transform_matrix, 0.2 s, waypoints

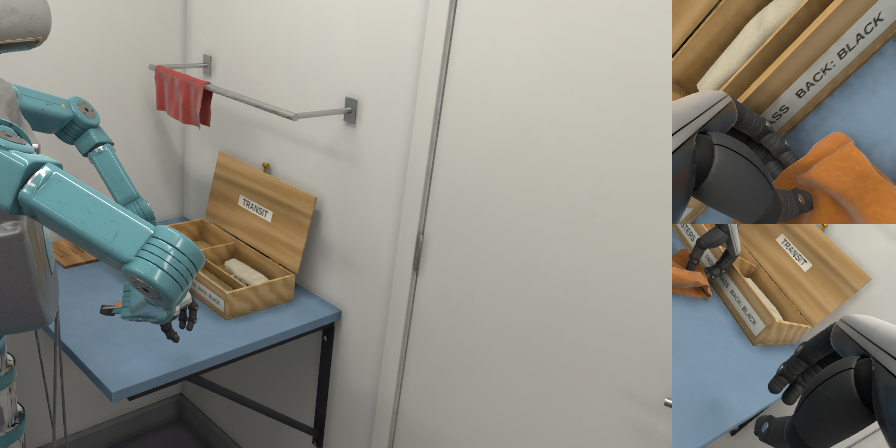R 371 -110 903, 25 23 -94, 71 62 34, 21, tips 15 28 124, 21 65 125, 4 65 125. L 454 231 829, -14 -3 -99, -97 -17 14, 20, tips 15 -30 124, 21 -65 125, 4 -64 125. Base. Camera -52 -1382 1675, 49 80 -36, 87 -49 9
right matrix: -0.656 0.711 0.253 0.371 0.755 0.615 0.226 -0.110 0.005 0.340 -0.941 0.903; gripper: 0.021; thumb: 0.015 0.028 0.124; index: 0.021 0.065 0.125; middle: 0.004 0.065 0.125
left matrix: 0.176 -0.975 -0.135 0.454 -0.984 -0.174 -0.028 0.231 0.004 0.138 -0.990 0.829; gripper: 0.020; thumb: 0.015 -0.030 0.124; index: 0.021 -0.065 0.125; middle: 0.004 -0.064 0.125
base: 0.000 0.000 0.000

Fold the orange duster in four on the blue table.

right matrix: -0.656 0.711 0.253 0.372 0.755 0.615 0.226 -0.110 0.005 0.339 -0.941 0.903; gripper: 0.022
left matrix: 0.176 -0.975 -0.139 0.454 -0.984 -0.174 -0.028 0.231 0.003 0.142 -0.990 0.829; gripper: 0.018; thumb: 0.015 -0.030 0.125; index: 0.021 -0.063 0.125; middle: 0.004 -0.064 0.126
base: 0.000 0.000 -0.001
